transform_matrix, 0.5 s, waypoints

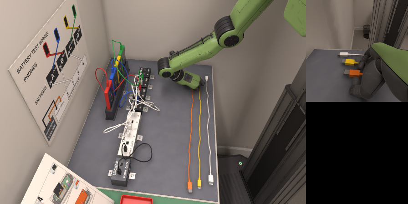R 255 -332 -3, -26 -47 -84, -88 48 0, 12, tips 18 28 106, 18 66 108, 6 43 74, -10 40 66. Base. Camera 557 542 824, -8 -68 -73, -99 12 0
matrix: -0.402 -0.879 -0.257 0.255 -0.742 0.477 -0.471 -0.332 0.537 0.001 -0.844 -0.003; gripper: 0.012; thumb: 0.018 0.028 0.106; index: 0.018 0.066 0.108; middle: 0.006 0.043 0.074; ring: -0.010 0.040 0.066
base: 0.000 0.000 0.000

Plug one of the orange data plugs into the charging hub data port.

matrix: -0.404 -0.878 -0.257 0.255 -0.739 0.479 -0.473 -0.332 0.539 -0.001 -0.843 -0.003; gripper: 0.005; thumb: 0.017 0.032 0.106; index: 0.017 0.061 0.108
